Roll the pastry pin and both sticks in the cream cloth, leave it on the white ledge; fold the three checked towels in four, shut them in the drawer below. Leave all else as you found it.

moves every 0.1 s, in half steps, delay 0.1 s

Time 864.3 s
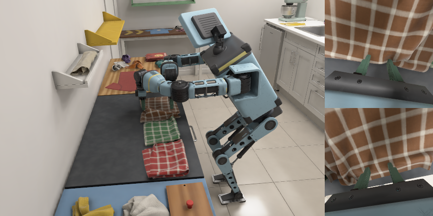C527 R508693630501600498496502600050e509644707 L463692630500600500504500400047e518642575

R500506500 L506510498500502500509
hold
hold
R500500500
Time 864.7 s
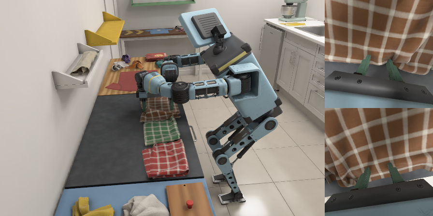C527 R508694630500600498496502600050e509644707 L464693629500600500503500400046e519643574

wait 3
R500502500 L500502500
R500506500 L500506500
R500508500 L500508500
R500508500 L500508500
R500508500 L500508500
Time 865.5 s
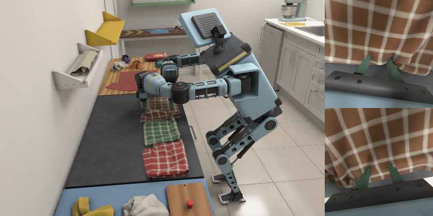C527 R508695630501600498496502600050e509645707 L464694629500600500503500400046e519643574

R500508500 L500508500
R500510500
R500510500500500500500
L500508500
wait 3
R500510500500500500495 L498508500500498498496
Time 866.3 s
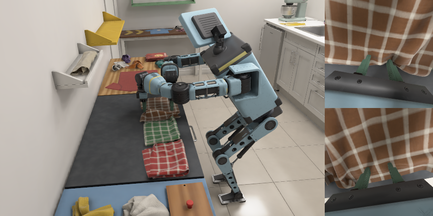C527 R508695630500600498496502600050e509645708 L464695629500600500503500400046e519644574

L498510500
L500510500500500500500
R498508500
R498508500500500500495 L500510500500500500496
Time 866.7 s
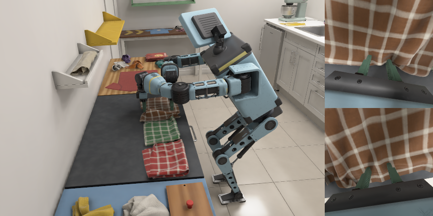C527 R508695630500600498496502600046e509645707 L464695629500600500503500400042e519644574

R500510500
L500510500502500498497
hold
R500510500500500500496 L500512500500500500497
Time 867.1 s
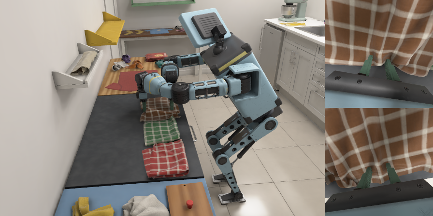C527 R508695630500600498496502600041e509645708 L464695629500600500503500400035e519644574

hold
R498508500500500500497
R498510500 L500510500
R500510500500500498497 L500510500502500498497
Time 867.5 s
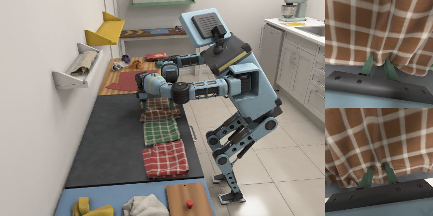C527 R508695630500600498496502600034e509645708 L464695629500600499503499400032e519644574

hold
L498512500500500500497
hold
R500510502500500500496 L500510500500500500497
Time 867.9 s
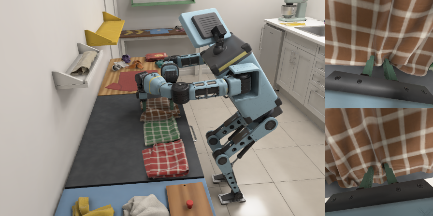C527 R508695630500600498496502600032e509646708 L464695629500600499503499400027e519644574

hold
R498510500500500500497
hold
R498510500500500500497 L498512500502500500497
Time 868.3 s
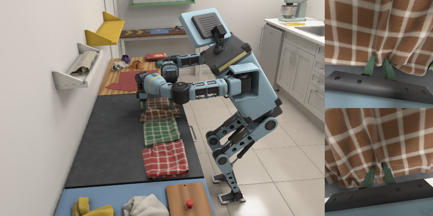C527 R508695630500600497496503600025e509646708 L464695629500600499503499400024e519644574

hold
L500512500500500500497
hold
R500510500500502500496 L498510502502500498497
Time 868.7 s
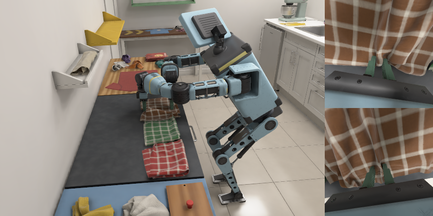C527 R508695630500600497496503600023e509646708 L464695629499600499503499400019e519644574

hold
R500508500500500500497 L500512500500500500500
hold
R498510500500500500497 L500512500500500500496
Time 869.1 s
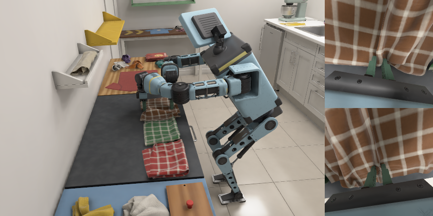C527 R508695630500600497497503600016e509646708 L464695629500600500503500400016e519644574

hold
L498510500
hold
R500510500500500498496 L500512502502500500496
hold
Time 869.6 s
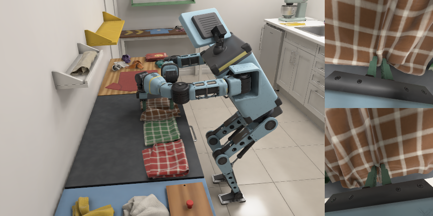C527 R508695630500600497497503600011e509646708 L464695629500600500503500400008e519644574

hold
hold
R500510500500500500497 L498510500500500498497
R500510500500500500497
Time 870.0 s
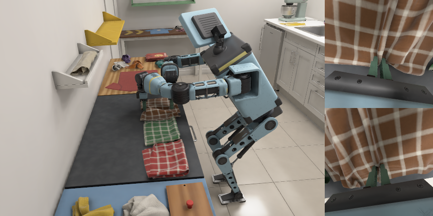C527 R508695630500600497497503600008e509646708 L464695630500600500503500400004e519644574

hold
L500512500
hold
L498512498500500500490
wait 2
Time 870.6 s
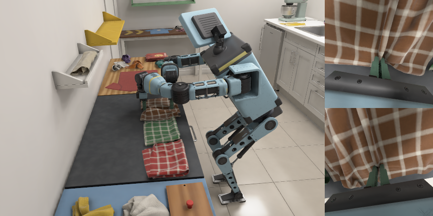C527 R508695630500600497497503600008e509646708 L464695630500600500503500400004e519644574

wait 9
L500510498
hold
L498512498
hold
hold
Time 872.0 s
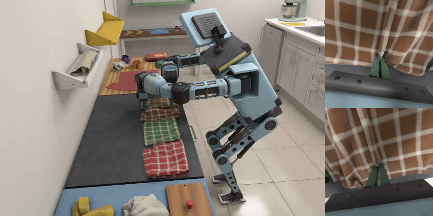C527 R508695630500600497497503600008e509646708 L464695630500600500503500400004e519644574

hold
hold
hold
hold
hold
hold
hold
hold
L498510498
hold
L498512498
hold
hold
hold
hold
hold
hold
hold
hold
hold
L498510498
hold
L498512498
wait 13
R498498500502500502500 L500498498500500498500
R498484500502500504500 L500484500500500496500
R498466498502500506500 L498466500500500496500
R500454498502500506495 L500454502500500494500
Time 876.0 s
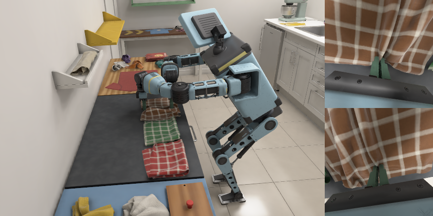C527 R508693630498600498497501600006e509643707 L464692629502600500503500400003e518642575

R500452498 L502452502500500494500
R498454498502500504500 L500456502500500496500
R498462498502500506500 L500464502500498494500
R500474500502500506500 L502472502
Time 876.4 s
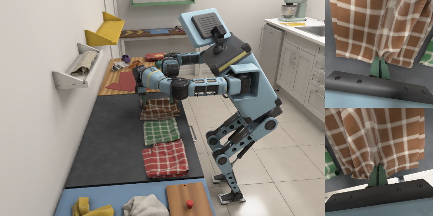C527 R507682630494600500497500600003e509637705 L464682630506600500503500400003e518637578

R500486500 L500486502500500498500
hold
hold
hold
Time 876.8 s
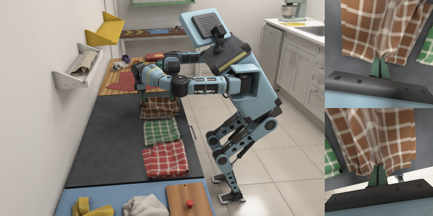C527 R507680630492600500497499600003e509636705 L464680630508600500504500400003e518636579

R498484502500494502500 L498484498500496498500
R496466502498490502500e500474506 L496466496500490498500
R494452506498490502500e502448512 L494452496500488498500
R494446508500490502500e504444510 L492446494498490496500
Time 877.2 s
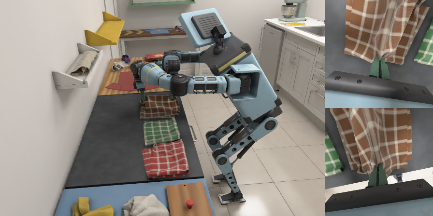C527 R507675630491600499492500600003e509630706 L463675629509600501508500400003e518632581

R490440508500490500500e504452508 L490440494500490498500
R488440510500488500500 L490442492500488498500
R488444510500488502500e508458514 L490444492500488498500
R488454512500488502500e510452516 L490452492500488498500
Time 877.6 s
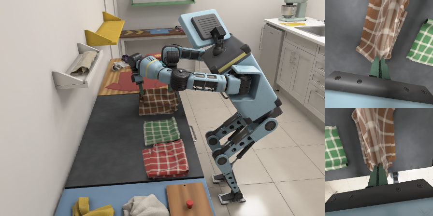C527 R505662632489599498483500599003e510620709 L461662628511599502517500401003e519625586

R486466512500486502500 L490466490500486498500
R482478512500482502500 L490480488500482500500
R480486515500476500500 L490488486500474500500
R476488517500470500500 L490488482500468500500
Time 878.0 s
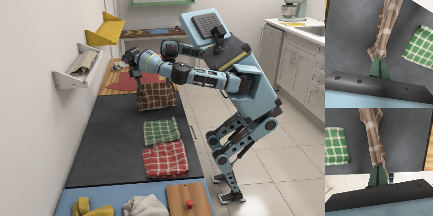C527 R501655635488599496471500596003e511616712 L459655625511599504529500404003e519621589

R471490521502466500500 L490490482500466502500
R467492523502466502500 L491492480500468502500
R463494525500466502500 L491492476500468502500
R461494525500466500500 L489492476500466502500
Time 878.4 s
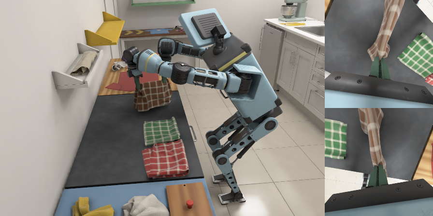C527 R494653640488599494448499585003e511618717 L457653621509599506552500414003e519620585

R459494525502468500500 L491494478500466502500
R459494525502468502500 L493496478500466500500
R457496523500466502500 L495496478502466500500
R457498521500466500500e502502514 L494496482502466502500
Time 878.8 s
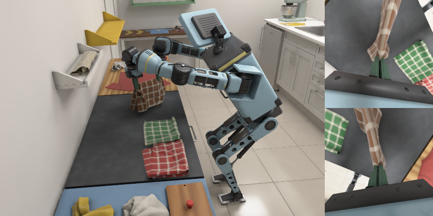C527 R485651645489599491428498569003e511620721 L455652616507599509572501431003e520619581

R458500517502466500500 L496498486500466502500
R458498515502466502500 L498500488500466502500
R456502513502466502500 L500502492502468502500
R454504511502466502500 L500504492502468502500
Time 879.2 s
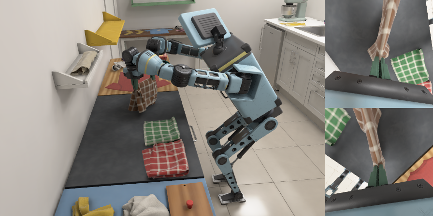C527 R476651649491599489413497548003e511620721 L454651613502599510588503452003e520620574

R452504511502466502500 L500506494502466502500
R450504511502466504500 L500506494502466502500
R448506509502466504500 L502506494502466502500
R448506507502468502500 L502506496502468504500
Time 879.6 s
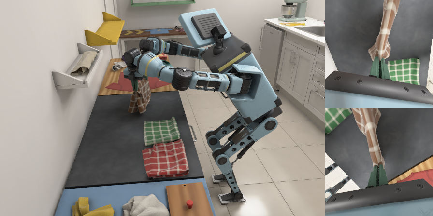C527 R464652651491599488403494524003e510621717 L455652611498599512597505476003e521622569

R452506505502468502500 L500506496502468504500
R456506505502466504500 L500504496502468502500
R460504503502470508500 L498502498502472506500
R462502499502478514500 L494502498502478514500
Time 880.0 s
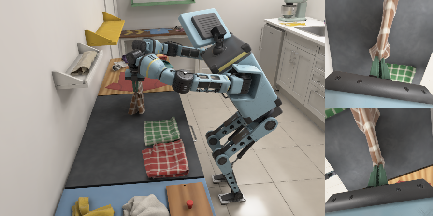C527 R454653652492599487400492500003e510622711 L455653611492599512600508500003e521624564

R462500497499488524500 L484500496499488524500
R462500495499496532500 L472498495499496530500
R464500497497500534500 L464496497497500532500
R466498497497502534500 L462496495497502534500
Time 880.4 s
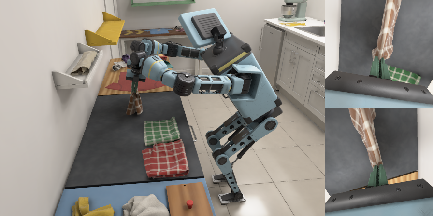C527 R445654652474596486404473492003e510623714 L450653610473596511596526508003e523625558

R472498497497502534500 L466496495497500534500
R480498498497500532500 L472496495497500532500
R488498500498500520500 L484496500498500520500
hold
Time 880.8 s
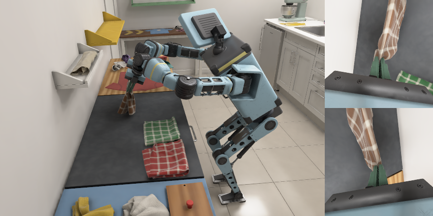C527 R440653651452587484413451494003e510624720 L443653609451587509587548506003e525627553

L500500500500500502500
hold
hold
hold
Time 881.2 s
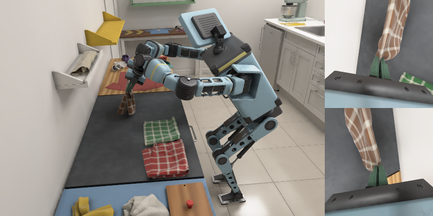C527 R440653651452586484413450494003e510624720 L443652609450586509587550506003e525627553

hold
hold
hold
hold
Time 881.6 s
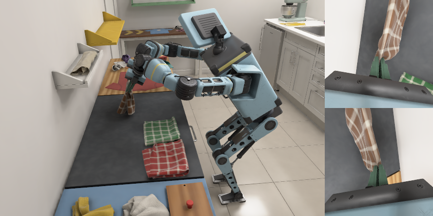C527 R440653651452586484413450494003e510624720 L443652609450586509587550506003e525627553

hold
hold
hold
hold
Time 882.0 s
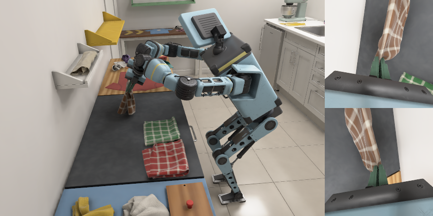C527 R440653651452586484413450494003e510624720 L443652609450586509587550506003e525627553

hold
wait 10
R510504500500498502500 L508504500500500502500
R520508500500498504500 L518508500500500504500
R526512503500500506500 L528510503500500506500
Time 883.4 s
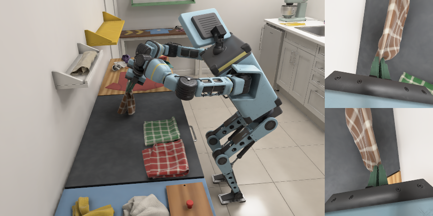C527 R441654651451586484414449494003e510625722 L444653609449586509586550506003e525628551

R532514503 L534512503500500506500
R538516503500500504500 L538516503500500504500
R540516503500500504500e505502528 L540518503500500504500
R540518503500500504500 L542520503500500504500
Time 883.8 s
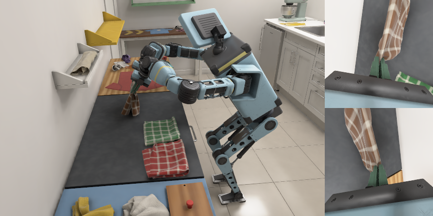C527 R450657652448584484416446494003e511627728 L453657610445583509584554506003e528630544

R540518503500500504500 L542520503500500504500
R538520503 L538518503
R538520503 L538518505
R538520503 L538518505
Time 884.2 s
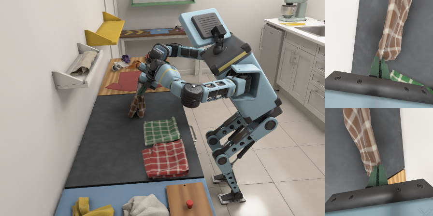C527 R458661652446583484417445494003e512629733 L461660611444582509583556506003e531633540

R538518503 L540520503e510502484
R538520501 L540520503500500498500
R540520503 L540520503
R538520503 L540522503
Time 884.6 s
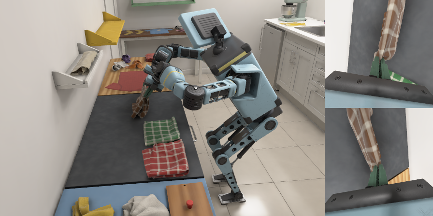C527 R467666653446583484417445494003e513631736 L470665611444583509583555506003e533634537

R536520503e504502512 L538522503
R536522503500500498500 L536522503500500498500
R534522503 L536522503
R534524503500500498500 L536524503500500498500
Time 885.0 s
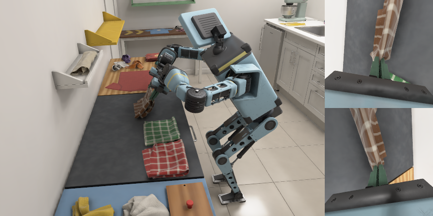C527 R476671654447583484416446494003e513633738 L479670612445583509584554506003e535637534

R532524501500500496500 L534524503500500496500
R532524501 L532526503
R532524503502500498500 L532526503500500498500
R530524503500500498500 L532526503500500496500e504528496
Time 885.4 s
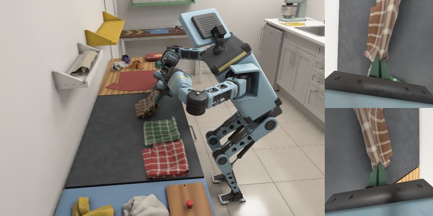C527 R482676654449584484415447494003e513635739 L486675612447584509585553506003e536640533

R530524503500500496500 L532526503e504546500
R528524503 L530526503500500498500e506552500
R526524501500500498500 L528524503500500498500e506550504
R526522501500500498500 L526522503500500498500e506546506
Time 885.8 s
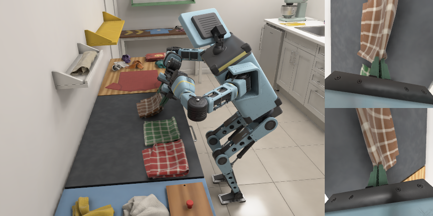C527 R490682654451586484414449494003e514638739 L493682613449586509586551506003e537650533

R526520503500500498500 L526520503500500498500e506544506
R526520503500500498500 L526520503e508542506
R526520503500500498500 L526522503500500498500e510544506
R526520501500500498500 L526520503e510540506
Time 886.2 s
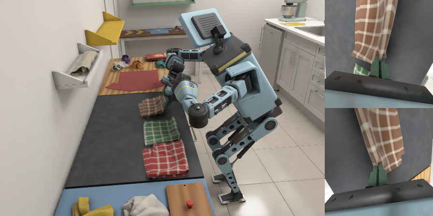C527 R495685655452586484413451494003e514641740 L498686613450586509587549506003e539660534

R524522501 L526520503500500498500e510536506
R520518502500500498500 L522518503e510532506
R520514502 L520514500500500498500e508526506
R516512500500500498500 L516512500e506518504
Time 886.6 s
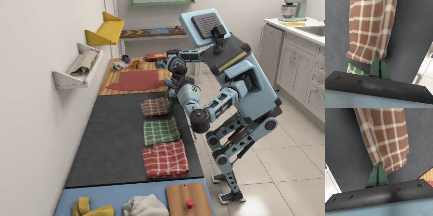C527 R500690655453587484412452494003e514643739 L504690614451587509587548506003e541667535

R510508500 L510508500500500498500e504512504
R506504500500498498500 L504504500
L502502500
hold
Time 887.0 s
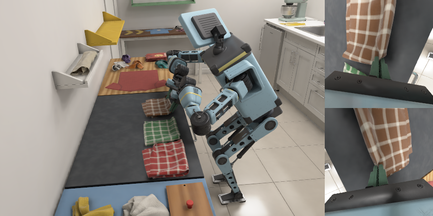C527 R502691655455588484412453493003e514644739 L506691614452587509588547506003e542669536

hold
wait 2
R500500500500502500510 L500500500500500500510
R500500500500502500506 L500500500500500500505
L500500500500500500509
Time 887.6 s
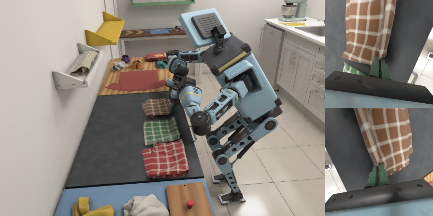C527 R502691655455588484412453494011e514644739 L506691614453588509588547506008e542669536

R502498500500498500507 L502498500
R504498500500498500510 L504498500500500500507
R506498500500500496500 L506498502500500496500
R508496500502500492504 L508496502500500492503
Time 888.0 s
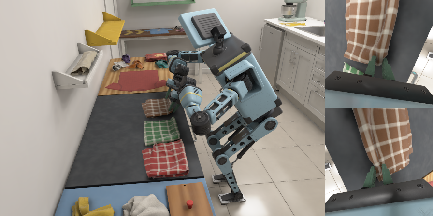C527 R503691655455588484412454493018e514644739 L506691614453588509588547506018e541669536

R508492500502500492500 L508492500500498492500e496504508
R508488500500500490500 L508490500500498490500e496504510
R508480500500500484500 L508480500500500484500e488492512
R508468502502502480504 L508468500502500480504e484488514
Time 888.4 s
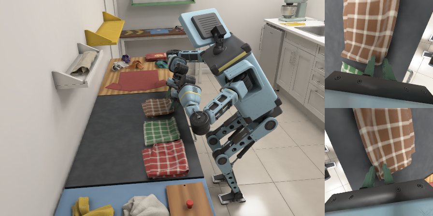C527 R504689655462591485408461493022e514642739 L508689614460591509592540507021e540668538

R508456502503502478500 L508456500503500478500e479490521
R506450500501500476500 L506450502503500478500e475488527
R502452500501500476500 L500452502501500478500
R498454498503500478500e498472492 L494454500501500476500e476468515
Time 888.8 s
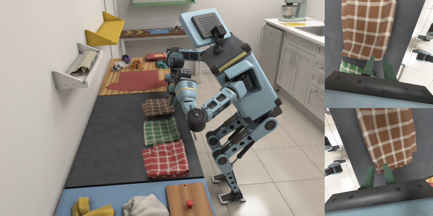C527 R506679656478597486403477493026e513636739 L510679614476596511597524507025e535665543

R496460498503500478500 L494460498503500476500e480460507
R496468498501500478503 L494468498502500480503e486464502
R498482500500500486500 L496484500500500488500e492478502
L500494502500500496500
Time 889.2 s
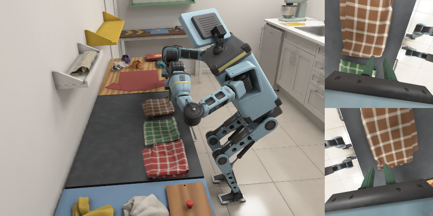C527 R505671655494599487401493493029e513633737 L508671614491599512599508507028e531658544

L500500500
hold
hold
hold
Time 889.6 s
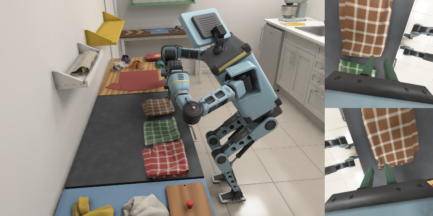C527 R505671655494599487400493493029e513633737 L509671614492599512600507507028e531658544

B499501500
B496504500
B491508500
B486512500
B482516500
